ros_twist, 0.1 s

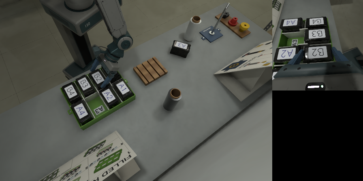R 412 -247 74, -20 -63 -75, -95 30 0, 97. Camera 792 -460 741, -26 37 -89, 78 62 3

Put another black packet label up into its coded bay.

twist: {linear: {x: 0.000, y: 0.000, z: 0.000}, angular: {x: 0.00, y: 0.00, z: 0.00}}
gripper: {position: 0.107}
